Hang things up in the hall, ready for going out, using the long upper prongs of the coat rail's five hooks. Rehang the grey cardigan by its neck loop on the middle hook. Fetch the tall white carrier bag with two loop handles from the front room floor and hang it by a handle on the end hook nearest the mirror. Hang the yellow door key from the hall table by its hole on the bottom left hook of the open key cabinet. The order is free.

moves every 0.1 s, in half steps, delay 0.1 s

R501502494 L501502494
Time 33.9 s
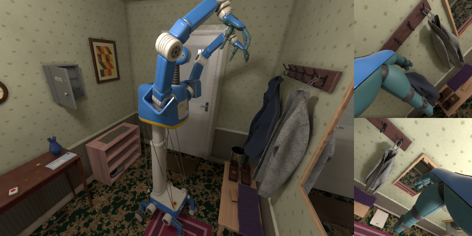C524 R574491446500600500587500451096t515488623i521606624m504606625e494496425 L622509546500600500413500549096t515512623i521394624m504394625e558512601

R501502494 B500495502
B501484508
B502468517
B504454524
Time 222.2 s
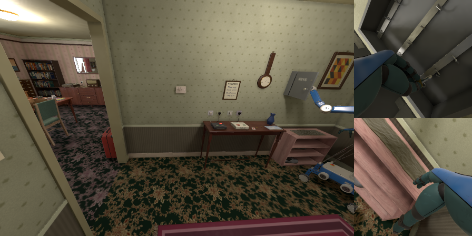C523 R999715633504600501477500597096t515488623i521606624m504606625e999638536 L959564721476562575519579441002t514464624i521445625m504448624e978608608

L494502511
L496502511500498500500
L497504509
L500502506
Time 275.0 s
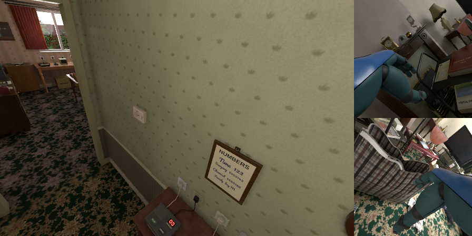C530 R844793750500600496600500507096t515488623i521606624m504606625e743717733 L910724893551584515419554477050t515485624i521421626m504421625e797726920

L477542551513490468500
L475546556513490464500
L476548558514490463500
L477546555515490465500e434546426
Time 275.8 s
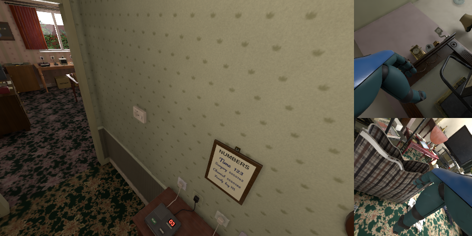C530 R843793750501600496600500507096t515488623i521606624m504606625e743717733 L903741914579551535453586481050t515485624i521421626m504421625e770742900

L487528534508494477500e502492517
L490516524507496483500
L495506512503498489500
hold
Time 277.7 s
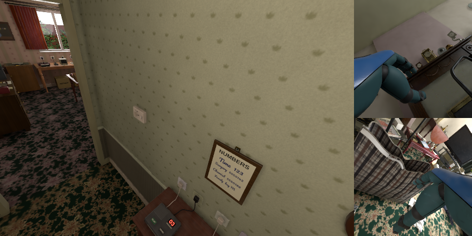C530 R844798750501600496600500507096t515488623i521606624m504606625e743720733 L900752922584534541469594485050t515485624i521421626m504421625e770744902

R500542500e500542500 L499540498e500542500
R500546500e501544502 L499546498e501542502
R498550501e501546502 L499550498e501542502
R497546499e501544502 L500546500e503542501
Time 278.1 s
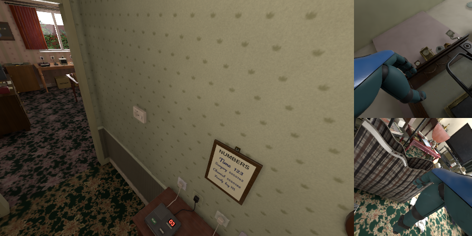C530 R844807750501600496600500507096t515488623i521606624m504606625e743729733 L900761922584534541469594485050t515485624i521421626m504421625e771752902

R499544498e500544500 L500544500e500542500
R499542498e500544500 L500540500e500542500
R500542500e500544500 L499540498e500544500
R500540500e500544500 L497538499e500544500
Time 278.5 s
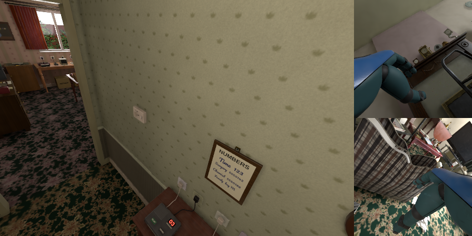C530 R843817750501600496600500507096t515488623i521606624m504606625e743738734 L900771922584534541469594485050t515485624i521421626m504421625e771761902

R500540500e500544500 L497540499e500544500
R499542498e500544500 L500542500e500544500
R499542498e500544500 L500540500e500544500
R500542500e500544500 L500542500e500544500
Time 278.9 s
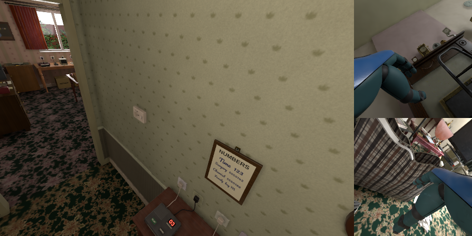C530 R843826750501600496600500507096t515488623i521606624m504606625e743747734 L900780922584534541469594485050t515485624i521421626m504421625e771770902

R500540500e500544500 L499540498e500544500
R500542500e500544500 L499542498e500544500
R499542498e500544500 L499542498e500544500
R499542498e500542500 L498540501e500544500
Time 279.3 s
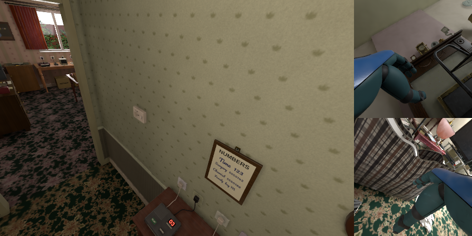C530 R844835750501600496600500507096t515488623i521606624m504606625e743756734 L900789922584534541469594485050t515485624i521421626m504421625e771780902

R498540501e500542500 L500538500e500542500
R498540501e500542500 L500538500e500542500
R500540500e500542500 L499540498e500544500
R499542498e500544500 L499542498e500544500
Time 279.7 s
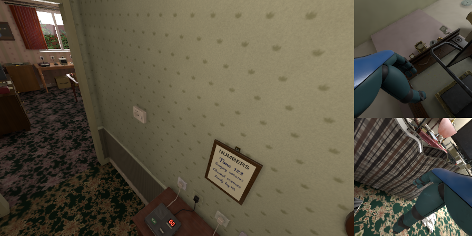C530 R843844750501600496600500507096t515488623i521606624m504606625e743765734 L900798922584534541469594485050t515485624i521421626m504421625e771788902

R499542498e500544500 L499542498e500544500
R499540498e500544500 L500540500e500544500
R500542500e500544500 L498540501e500544500
R500542500e500544500 L498540501e499544498
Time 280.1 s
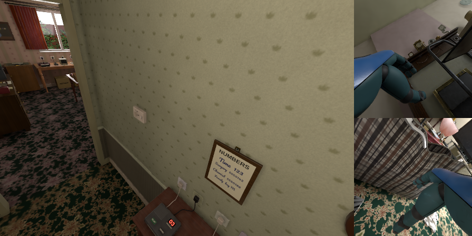C530 R843853750501600496600500507096t515488623i521606624m504606625e743774734 L900807922584534541469594485050t515485624i521421626m504421625e771798902

R500544500e500544500 L499544498e500544500
R500540500e500544500 L499540498e500544500
R500542500e500544500 L500540500e500544500
R500542500e500542500 L500540500e500544500
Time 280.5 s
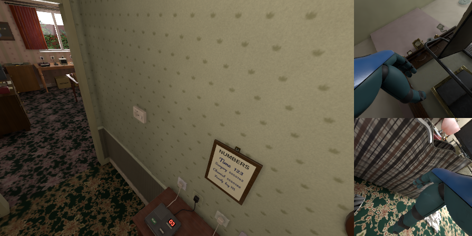C530 R844862750501600496600500507096t515488623i521606624m504606625e743783734 L900816922584534541470594485050t515485624i521421626m504421625e771807902

R499544498e500544500 L500542500e500544500
R500542500e500542500 L499542498e500544500
R500540500e500542500 L500540500e500542500
R500540500e500542500 L499540498e500542500
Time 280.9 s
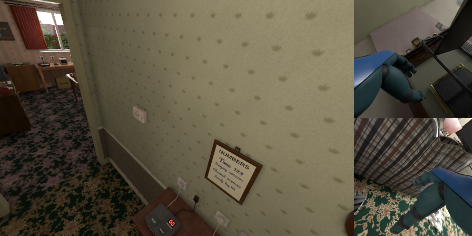C530 R844871750501600496600500507096t515488623i521606624m504606625e743792734 L900825922584534541469594485050t515485624i521421626m504421625e771816902

R499542498e500542500 L500540500e500542500
R499538498e500540500 L500538500e500542500
R498538501e500542500 L500538500e500542500
R498538501e500542500 L499538498e500542500
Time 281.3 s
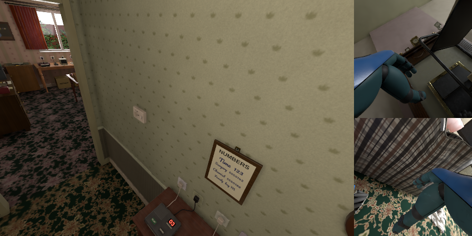C530 R843880750501600496600500507096t515488623i521606624m504606625e743801734 L900834922584534541469594485050t515485624i521421626m504421625e771825902

R500542500e500544500 L499542498e500542500
R499542498e500544500 L498540501e500544500
R500536500e499542498 L498534501e497544499
R500528500e496538497 L500528500e496544497
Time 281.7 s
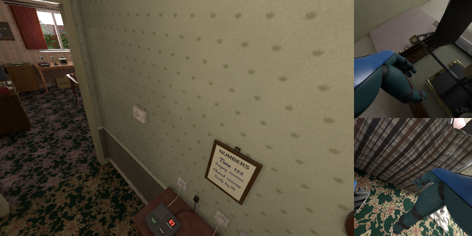C530 R843889750501600496600500507096t515488623i521606624m504606625e743810734 L900842922584534541470594485050t515485624i521421626m504421625e771833902

R500522500e499530498 L499522498e499534498
R499516498e500520500 L499514498e500520500
R500508500e500508500 L499506498e500508500
L500502500
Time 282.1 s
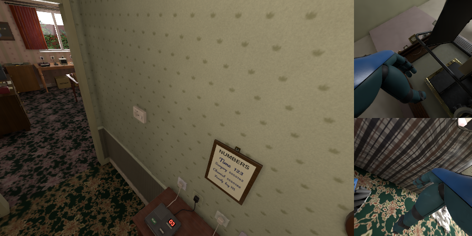C530 R843893750501600496600500507096t515488623i521606624m504606625e743816733 L900847922584534541470594485050t515485624i521421626m504421625e770841902

R500500500
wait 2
R500502500 L499502498
R500512500e500514500 L499512498e500514500
R500528500e500530500 L500526500e500530500
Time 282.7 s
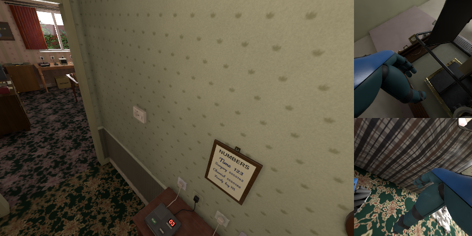C530 R843893750501600496600500507096t515488623i521606624m504606625e743817733 L900847922584534541470594485050t515485624i521421626m504421625e770841902

R500542500e501542502 L500542500e500542500
R500552500e502546504 L500552500e503542501
R500550500e501546502 L499548498e503542501
R500544500e500544500 L500542500e501542502
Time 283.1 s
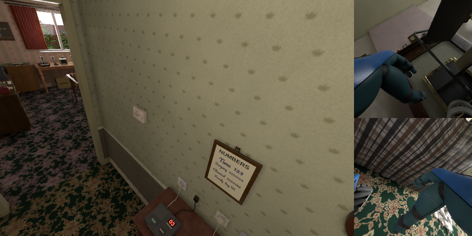C530 R843902750501600496600500507096t515488623i521606624m504606625e743824734 L900856922584534541469594485050t515485624i521421626m504421625e771848902

R499538498e499542498 L500538500e500542500
R499540498e500542500 L500540500e500544500
R500540500e500542500 L500540500e500544500
R500534500e497542499 L500534500e497544499
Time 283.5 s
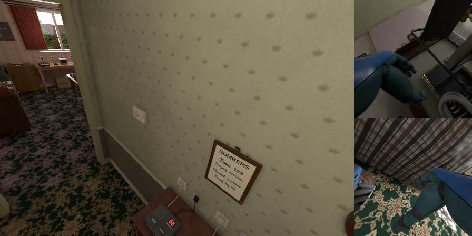C530 R843911750501600496600500507096t515488623i521606624m504606625e743833734 L900865922584534541469594485050t515485624i521421626m504421625e771857902

R500520500e496530497 L499518498e496534497
hold
hold
hold
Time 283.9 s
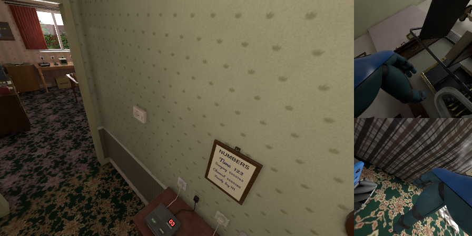C530 R843916750501600496600500507096t515488623i521606624m504606625e743839733 L900869922584534541470594485050t515485624i521421626m504421625e770864902

L500500500
hold
L504500503
L509502504
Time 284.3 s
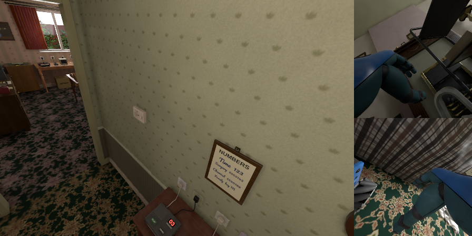C530 R843916750501600496600500507096t515488623i521606624m504606625e743839733 L900870922584534541469594485050t515485624i521421626m504421625e770863902

L519506510
L531512515
L543516520
L550520526
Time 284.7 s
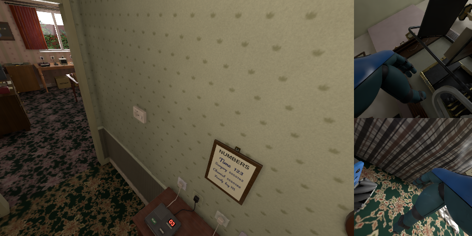C530 R843916750501600496600500507096t515488623i521606624m504606625e743839733 L905872925584534541470594485050t515485624i521421626m504421625e775863903

L556520529
L559522530
L553520528
L543516522501500502500
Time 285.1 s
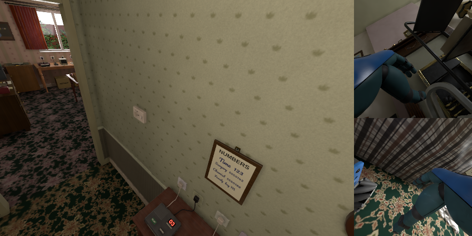C530 R843916750501600496600500507096t515488623i521606624m504606625e743839733 L917877931585534541470594485050t515485624i521421626m504421625e788860906

L532510517
L522508511
L513504507
hold
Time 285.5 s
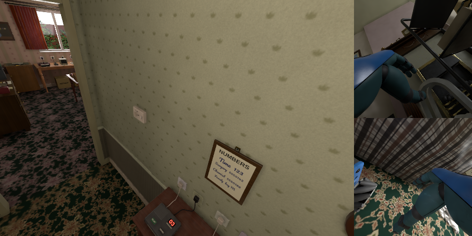C530 R843916750501600496600500507096t515488623i521606624m504606625e743839733 L923880934584534542469594485050t515485624i521421626m504421625e798857907

hold
L499498498t501497500i500502500m500501500
L503500501t501493500i500506500m500505500
L509500504
L517502507t500496500i500504500m500505500
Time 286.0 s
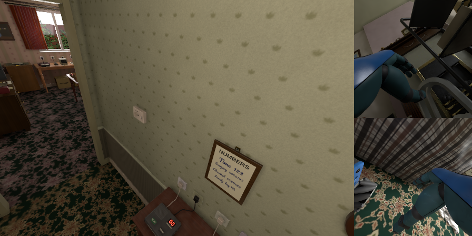C530 R843916750501600496600500507096t515488623i521606624m504606625e743839733 L924880934584534542469594485045t515483625i521423626m504422625e799857907

L524506510t500497499i500503499m500501499
L529508512t500493499i500506499m500502500
L532508513t499500500i500501500
L530508514i500498500
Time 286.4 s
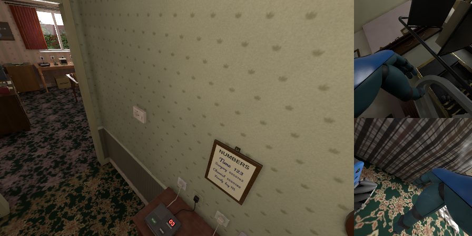C530 R844916750501600496600500507096t515488623i521606624m504606625e743839733 L929882936584534541469594485034t516477624i521429625m504426625e806855907

L526508511500498500500
L520504508t500502500
L512502505
L505498504
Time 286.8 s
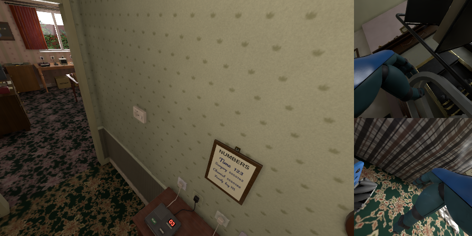C530 R844916750500600496600500507096t515488623i521606624m504606625e743839733 L934884939584534542469594485036t515478624i521428625m504427625e815851904

L501498502
hold
hold
Lt500495500i500504500m500505500
hold
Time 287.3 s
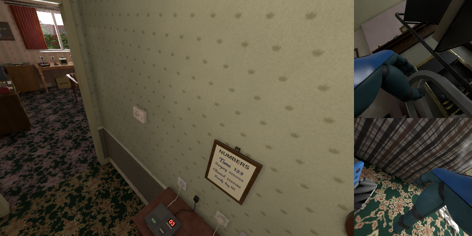C530 R844916750500600496600500507096t515488623i521606624m504606625e743839733 L935884939584534542469594485037t515479624i521427625m504427625e817850904

Li500504500m500505500
Lt500496500i500504500m500505500
Li500504500m500505500
Lt500496500i500504500m500505500
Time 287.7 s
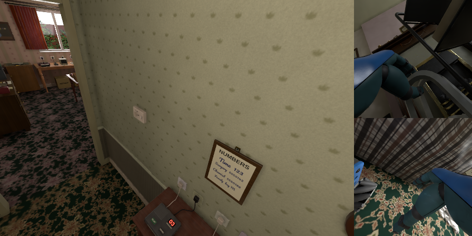C530 R844916750500600496600500507096t515488623i521606624m504606625e743839733 L935884939584534542469594485026t515474624i521432625m504434625e817850904

Lt500496500i500504500m500505500
Lt500496500i500504500m500505500
Lt500496500i500504500m500505500
Lt500496500i500504500m500505500
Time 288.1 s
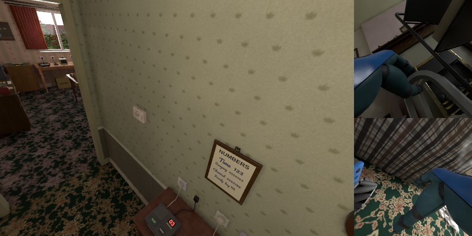C530 R844916750500600496600500507096t515488623i521606624m504606625e743839733 L935884939584534542469594485016t515469624i521437625m504440626e817850904

Lt500496500i500504500m500506500
Lt500496500i500504500m500506500
Lt500496500i500504500m500505500
Lt500496500i500505500
